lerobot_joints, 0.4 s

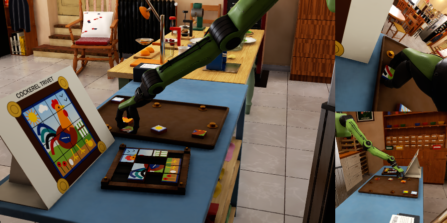R joints 13 36 36 -37 69, 390 -608 24, 0 0 -100, 28 -96 0, 40, tips 15 19 124, 24 74 125, 7 74 125, -10 41 60. Torso joints 901. Base. Camera 1080 491 605, -58 -73 -37, -79 62 1
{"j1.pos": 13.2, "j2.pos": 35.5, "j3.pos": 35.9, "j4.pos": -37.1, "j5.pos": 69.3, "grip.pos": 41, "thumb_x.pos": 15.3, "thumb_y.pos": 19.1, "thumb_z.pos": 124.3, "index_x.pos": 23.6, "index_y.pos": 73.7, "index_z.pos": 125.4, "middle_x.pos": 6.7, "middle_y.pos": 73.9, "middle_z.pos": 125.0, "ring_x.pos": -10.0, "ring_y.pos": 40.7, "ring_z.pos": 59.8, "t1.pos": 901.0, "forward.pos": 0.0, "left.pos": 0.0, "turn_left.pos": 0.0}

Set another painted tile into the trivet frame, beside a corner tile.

{"j1.pos": 6.1, "j2.pos": 38.2, "j3.pos": 55.4, "j4.pos": -54.0, "j5.pos": 77.4, "grip.pos": 26, "thumb_x.pos": 16.2, "thumb_y.pos": 30.9, "thumb_z.pos": 122.4, "index_x.pos": 23.6, "index_y.pos": 67.4, "index_z.pos": 124.5, "middle_x.pos": 6.4, "middle_y.pos": 67.4, "middle_z.pos": 123.2, "ring_x.pos": -10.0, "ring_y.pos": 42.3, "ring_z.pos": 56.7, "t1.pos": 901.0, "forward.pos": 0.0, "left.pos": 0.0, "turn_left.pos": 0.0}
